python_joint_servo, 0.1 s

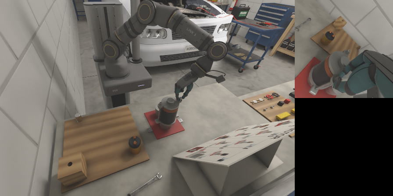R joints -51 41 -21 72 -14 94 131, 450 193 996, 0 0 -100, -13 -99 0, 4, tips 12 27 105, 13 51 106, 6 37 53. Torso joints 561. Base. Camera 799 -112 1379, -68 30 -67, 37 93 4
arm.servo_j([-0.888, 0.711, -0.375, 1.255, -0.242, 1.637, 2.283])
arm.gripper.move(0.004)
arm.move_thumb(0.012, 0.027, 0.105)
arm.move_index(0.013, 0.051, 0.106)
arm.move_middle(0.006, 0.037, 0.053)
torso.move(0.561)
base.move(0.000, 0.000, 0.000)

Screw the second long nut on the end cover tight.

arm.servo_j([-0.966, 0.488, -0.341, 1.590, -0.492, 1.277, 1.971])
arm.gripper.move(0.007)
arm.move_thumb(0.012, 0.025, 0.105)
arm.move_index(0.012, 0.054, 0.105)
